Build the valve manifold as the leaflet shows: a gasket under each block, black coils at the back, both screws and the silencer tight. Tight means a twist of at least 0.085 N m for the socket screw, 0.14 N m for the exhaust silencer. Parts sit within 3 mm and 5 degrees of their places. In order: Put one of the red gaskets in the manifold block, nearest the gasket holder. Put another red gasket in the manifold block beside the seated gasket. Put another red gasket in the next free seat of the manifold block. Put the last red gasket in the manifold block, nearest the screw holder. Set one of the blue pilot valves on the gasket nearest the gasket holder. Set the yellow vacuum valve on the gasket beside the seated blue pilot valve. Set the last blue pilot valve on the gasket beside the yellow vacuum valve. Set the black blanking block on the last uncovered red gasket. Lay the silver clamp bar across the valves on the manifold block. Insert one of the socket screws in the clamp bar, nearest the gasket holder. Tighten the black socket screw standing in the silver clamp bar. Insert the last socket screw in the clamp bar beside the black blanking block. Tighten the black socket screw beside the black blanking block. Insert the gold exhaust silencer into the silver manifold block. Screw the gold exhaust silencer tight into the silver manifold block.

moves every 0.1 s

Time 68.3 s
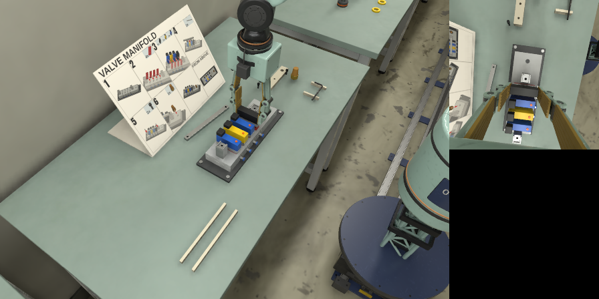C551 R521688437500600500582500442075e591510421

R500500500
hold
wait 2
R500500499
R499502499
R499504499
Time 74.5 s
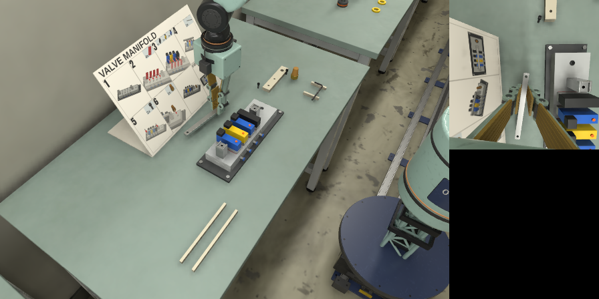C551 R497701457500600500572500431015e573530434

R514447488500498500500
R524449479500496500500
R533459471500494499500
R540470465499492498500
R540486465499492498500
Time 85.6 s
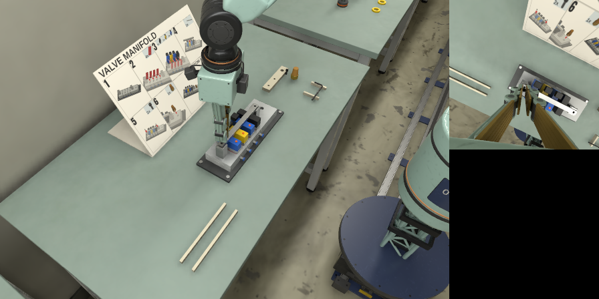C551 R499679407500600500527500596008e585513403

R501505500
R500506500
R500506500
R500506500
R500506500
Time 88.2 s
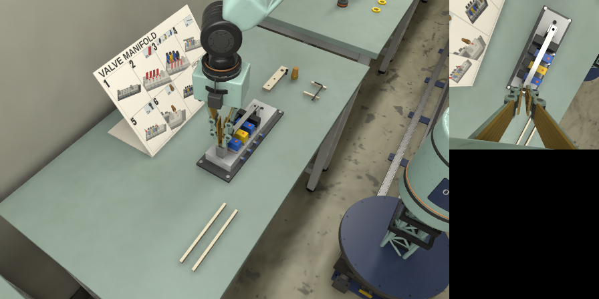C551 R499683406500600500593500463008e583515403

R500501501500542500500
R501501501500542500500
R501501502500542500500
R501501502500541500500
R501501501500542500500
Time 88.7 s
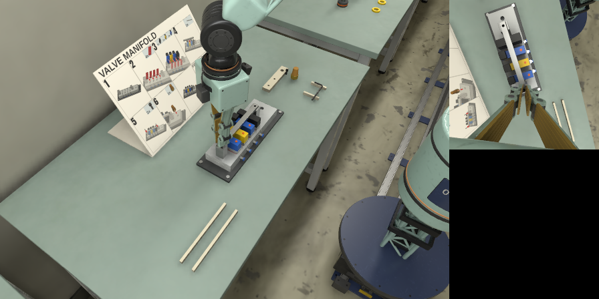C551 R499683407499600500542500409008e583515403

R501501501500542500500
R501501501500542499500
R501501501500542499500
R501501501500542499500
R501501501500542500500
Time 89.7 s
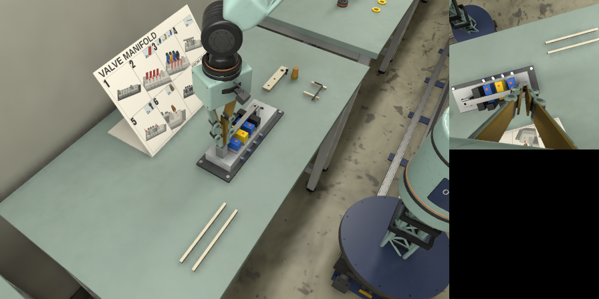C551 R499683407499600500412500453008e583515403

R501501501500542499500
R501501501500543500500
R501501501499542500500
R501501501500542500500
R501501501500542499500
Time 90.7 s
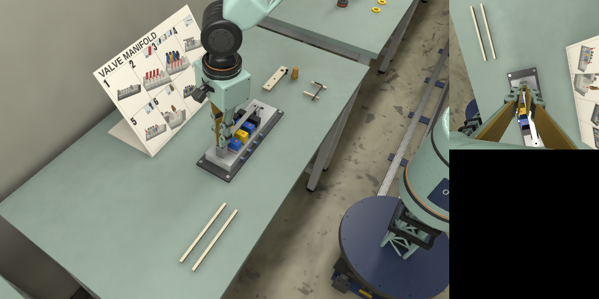C551 R499683407500600500449500586008e583515404

R500501500500537500500
R500501500500528499500
R500501501500517500510
R500501501500507500509
hold
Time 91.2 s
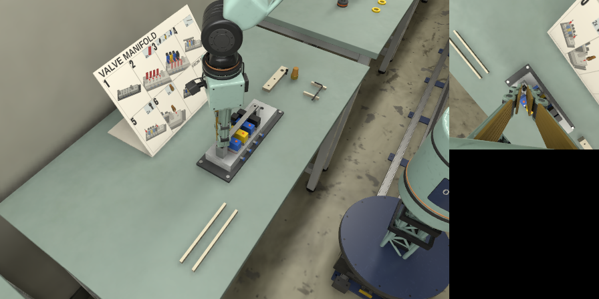C551 R499683407500600500482500598018e583515404

hold
R500500499500494500500
R500500500500478500500
R500500500500464500500
R500500500500459500500
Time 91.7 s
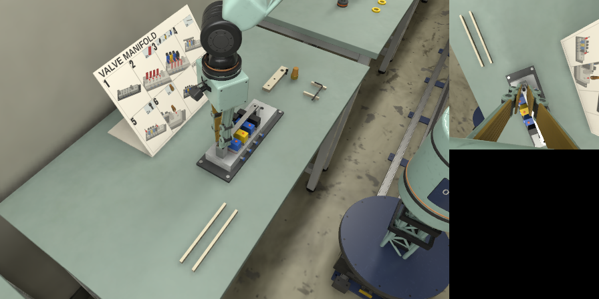C551 R499683407500600500449500586017e582515404

R500499500500458500500
R500500500500458500500
R500500500500458500500
R500500500500458500500
R500500500500458500500
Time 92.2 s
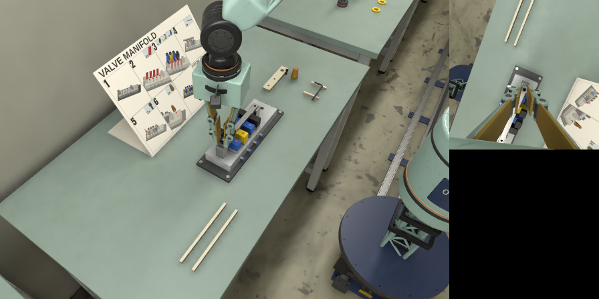C551 R499683407500600500404500527017e582515404

R500500500500458500500
R500500500500459500500
R500500500500458500500
R500500500500458500500
R500500500500458500500
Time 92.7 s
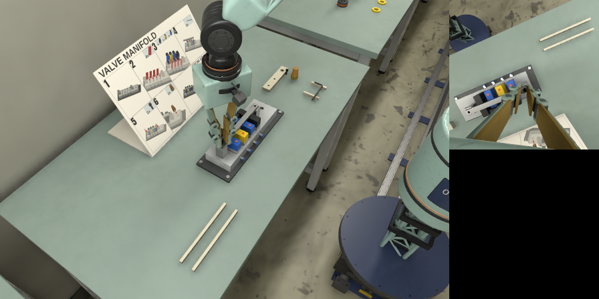C551 R499683407500600500412500453017e583515404

R500500500500459500500
R500500500500459500500
R500500500500458500500
R500500500500458500500
R500500500500458500500
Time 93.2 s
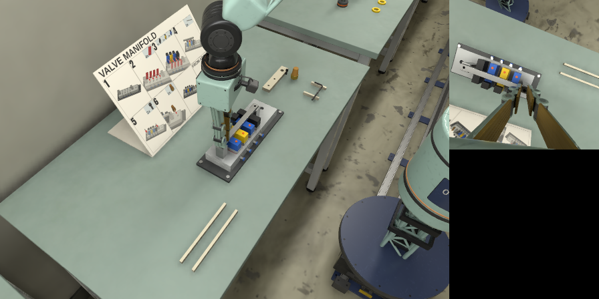C551 R499683407500600500469500405017e583515404

R500500500500458500500
R500500500500458500500
R500500500500459500500
R500500500500459500500
R500500500500458500500
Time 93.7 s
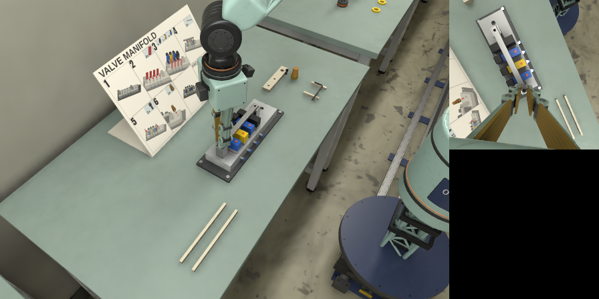C551 R499683407500600500543500410017e582515404

R500500500500458500500
R500500500500458500500
R500500500500458500500
R500500500500458500500
R500500500500459500500
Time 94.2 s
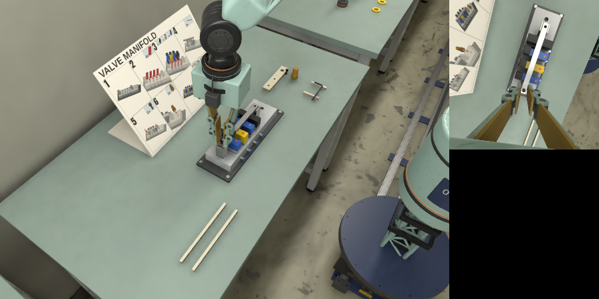C551 R499683407500600500591500458017e582515404

R500500500500459500500
R500500500500458500500
R499499500500458500500
R499499500500458500500
R500500500500459500500
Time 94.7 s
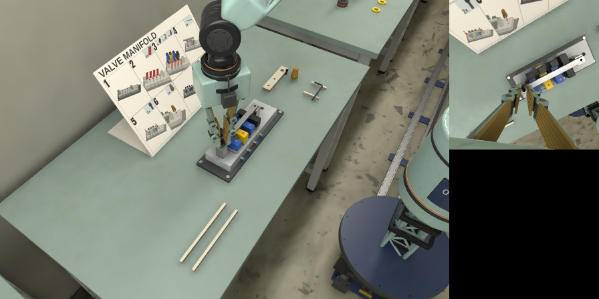C551 R499683407500600500592500540017e582515404

R500501500500466500500
R500500500500477500483
R500500500500488500500
hold
hold
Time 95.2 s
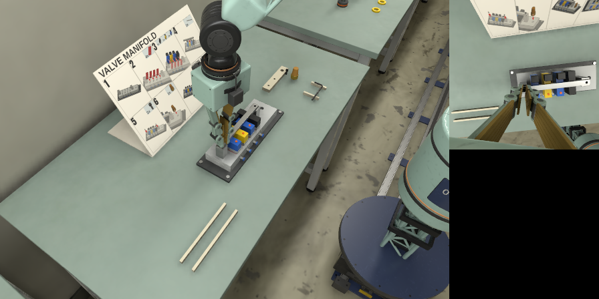C551 R499683407501600500576499565008e582515403

hold
hold
hold
hold
R501500501500517500500
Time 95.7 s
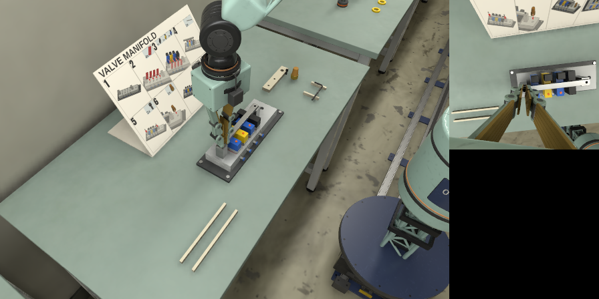C551 R499683407500600500578500563008e582515403

R501500501500534500500
R501500500500542500500
R501500500500543500500
R500500500500543500500
R500500501500542500500
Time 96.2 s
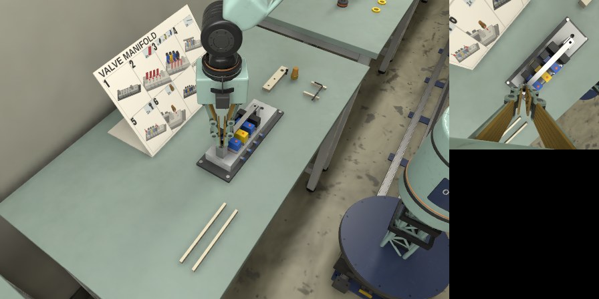C551 R499683407500600500600500501008e583515404

R500500501500542499500
R500500501500542500500
R500500500500542500500
R500500500500542500500
R500500501500542500500
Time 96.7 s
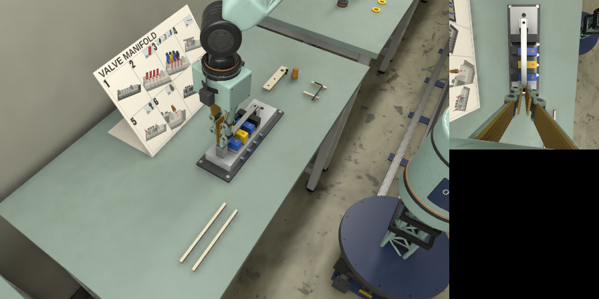C551 R499683407500600500573500431008e583515403

R500500501500542500500
R500500501500542500500
R500500501500542500500
R500500501500541500500
R500500501500542500500
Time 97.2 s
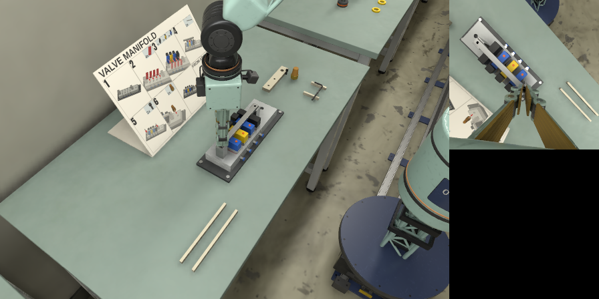C551 R499683407500600500498500400008e583515404

R500500501500542500500
R500500501500542500500
R500500501500542500500
R500500501500542499500
R500500501500541500500
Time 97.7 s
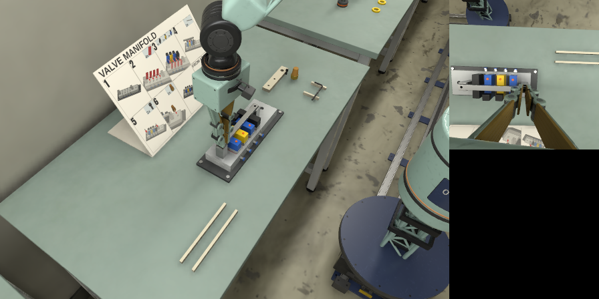C551 R499683407500600500429500430008e582515404

R500500501500542500500
R500500501500542500500
R500500501500542500500
R500500501500541500500
R500500501500541500500
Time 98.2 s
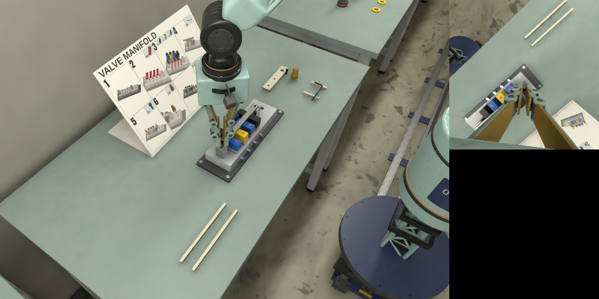C551 R499683407500600500400500490008e583515404

R500501501500542500500
R500501501500542500500
R500501501500542500500
R500501501500542500500
R501501501501541500500
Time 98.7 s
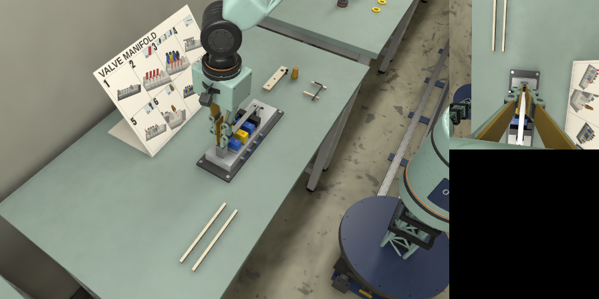C551 R499683407500600500427500568008e583515404

R501501501500541499500
R501501501500542499500
R501501501500537500500
R501501501501526500500
R501501501500515500510
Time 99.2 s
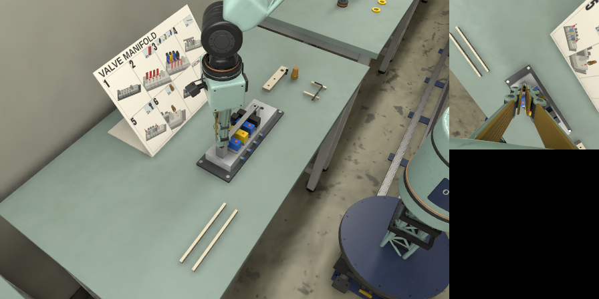C551 R499683407499600500479500598008e583515403

R501501501500506499509
hold
hold
hold
R500499500500500500500
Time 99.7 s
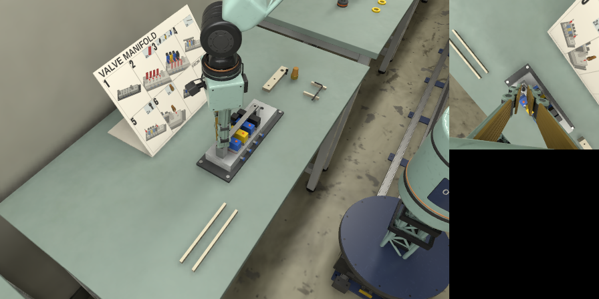C551 R499684407500600500482500598017e582515404

R499499500500492500500
R500500500500476500500
R500501500500463500500
R500500500500458500500
R500499500500458500500
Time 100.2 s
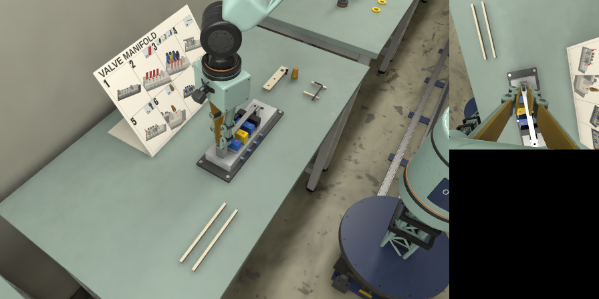C551 R499683407500600500435500576017e582515404

R500500500500459500500
R500500500500459500500
R500500500500458500500
R500500500500458500500
R500500500500458500500
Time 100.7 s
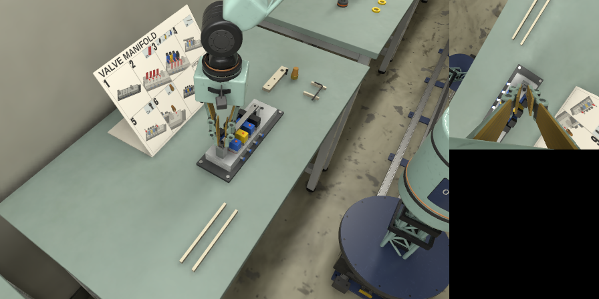C551 R499683407500600500402500518017e583515403

R500500500500458500500
R500500500500458500500
R500500500500459500500
R500501500500459499500
R500500500500458500500
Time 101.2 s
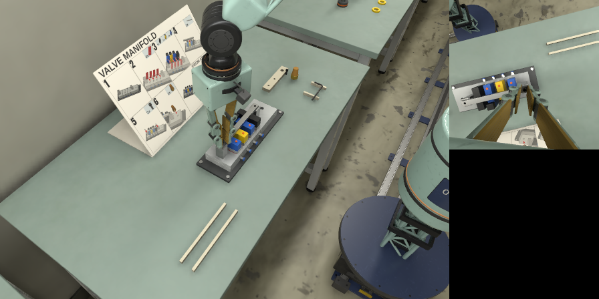C551 R499683407500600500421500439017e582515404

R500500500500458500500
R500499500500458500500
R500500500500458500500
R500501500500459500500
R500500500500458500500
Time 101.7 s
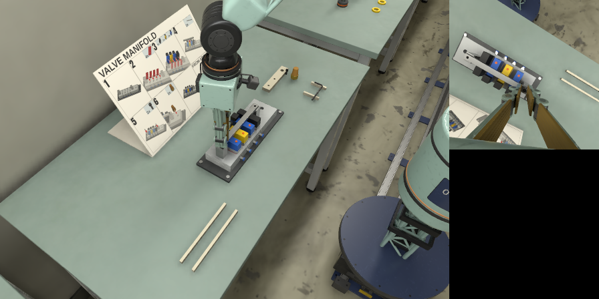C551 R499683407500600500485500401017e582515404

R500500500500458500500
R500500500500458500500
R500500500500459500500
R500500500500459500500
R500500500500458500500
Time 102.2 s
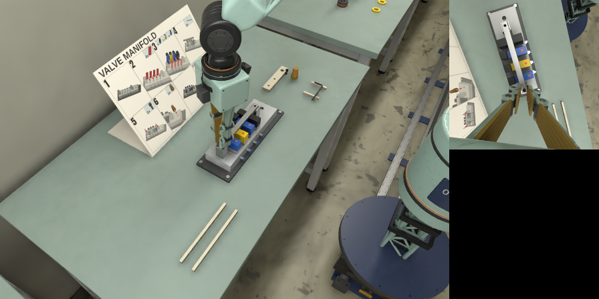C551 R499683407500600500557500418017e582515404

R500500500500458500500
R500500500500458500500
R500500500500458500500
R500500500500458500500
R500500500500458500500
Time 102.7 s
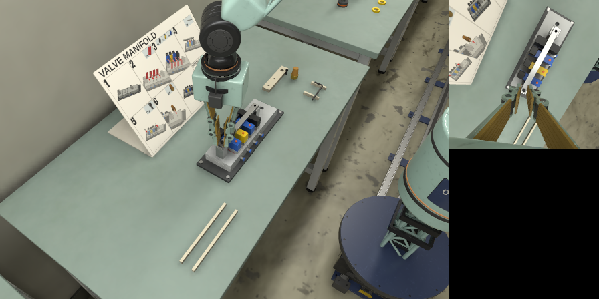C551 R499683407500600500596500474017e582516404

R500500500500458500500
R500500500500458501500
R500500500500458500500
R500500500500459500500
R500500500500467500500
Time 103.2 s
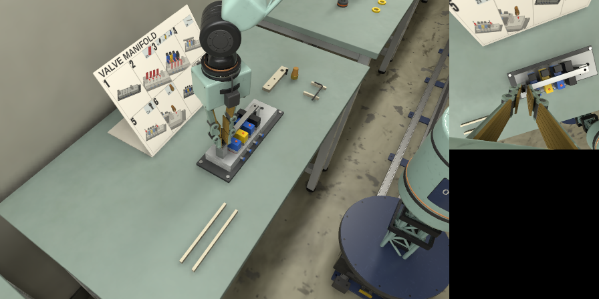C551 R499683407500600500588500548017e582515404

R500500500500478500483
R500499500500490500500
R500500500500497500500
hold
hold
hold
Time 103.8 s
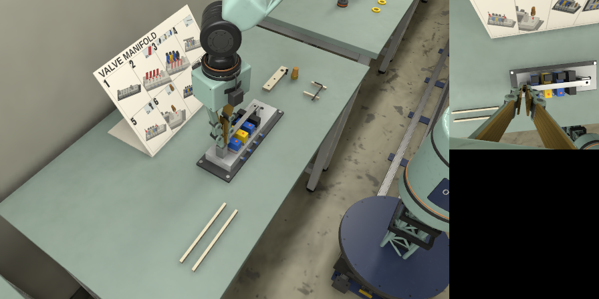C551 R499683407500600500576500565008e582515404

R501500500500517500500
R501500500500534500500
R501500500500542500500
R501500500500542500500
R500500500500543500500
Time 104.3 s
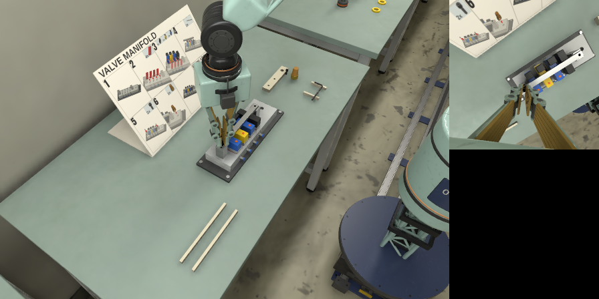C551 R499683407499600500599500517008e583515403

R500501500500543499500
R500501500499542499500
R500501500499542500500
R500501500500542501500
R500501500501542500500
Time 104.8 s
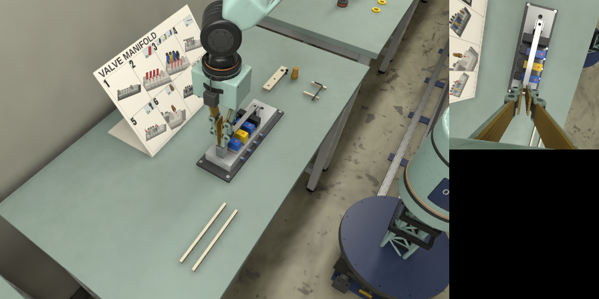C551 R499683407500600500582500443008e583515404

R500501500500542499500
R500501500499542500500
R500501501499542501500
R500501501500542500500
R500501501501542499500
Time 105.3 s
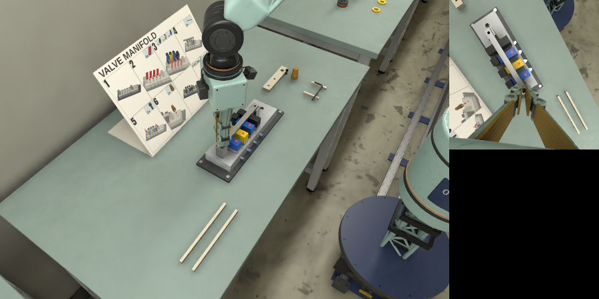C551 R499683407499600500520500402008e583515404

R500501500500542499500
R500501500500542500500
R500501501500541500500
R500501501500541500500
R500501501500542500500
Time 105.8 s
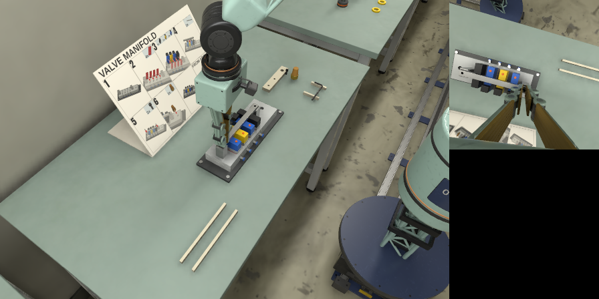C551 R499683407500600500447500415008e582515403

R500501501500542500500
R500501501500542500500
R500501501500542500500
R500501501500542500500
R500501501500542499500
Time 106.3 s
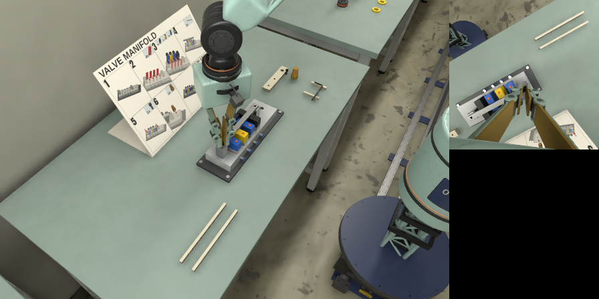C551 R499683406500600500403500476008e583515403

R500501501500541500500
R500501501500542500500
R500501501500542500500
R500501502500542500500
R501501501500542500500
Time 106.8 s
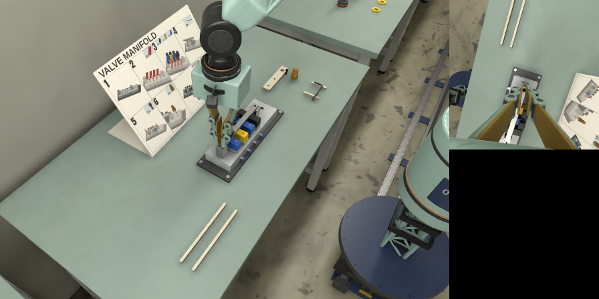C551 R499683407500600500413500550008e582515404

R501501501500541500500
R501501501500542499500
R501501501500542499500
R501501501500536499500
R501501501500526500500
